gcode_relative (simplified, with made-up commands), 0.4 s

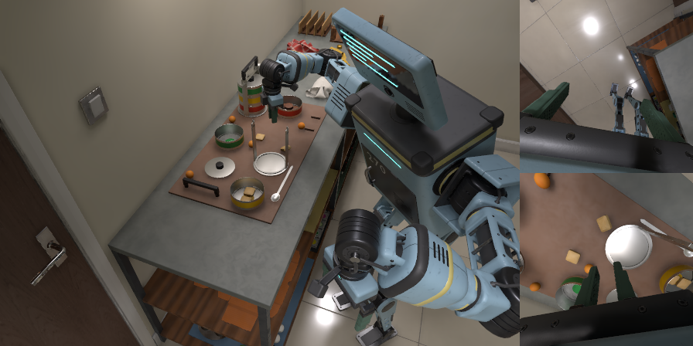R 266 -498 198, 0 -1 -100, 7 100 -1, 23. L 498 340 358, 0 0 -100, 0 -100 0, 110. Base. Camera 779 627 1077, -27 -67 -69, -91 40 -4

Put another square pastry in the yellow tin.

T1 G91 G1 X5.9 Y5.6 Z-0.1 A0.1 B0.0 C1.5 S18.8
